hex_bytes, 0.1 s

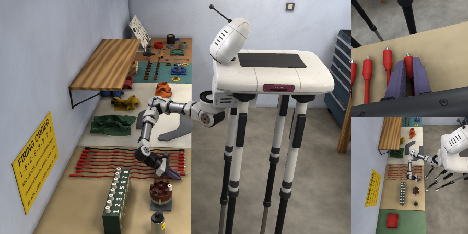R 7 1187 1484, 77 63 -4, -4 0 -100, 12. Base. Camera 1202, 0 49 87, 100 0 0

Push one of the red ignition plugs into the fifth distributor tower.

800800800800800800FFF800800800
